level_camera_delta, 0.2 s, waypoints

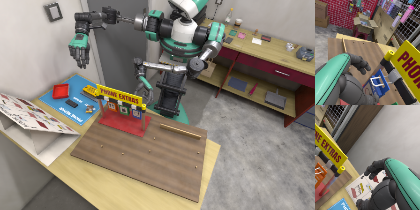R -318 487 667, 0 94 -34, 3 -34 -94, 55, tips 15 12 124, 24 82 125, 7 82 125, -10 40 66, -21 39 60. L -39 629 563, -34 54 -77, -93 -6 37, 56, tips 15 -11 125, 24 -82 126, 7 -82 126, -10 -40 64, -22 -39 58. Base. Camera 808, 6 75 65, 100 -8 0

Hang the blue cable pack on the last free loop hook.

R500500500500500500501t500500500i500501500m500500500r500500500l500500500 L504465511500500500518t500510500i500489500m500489500r500500501l501500502 B500500500
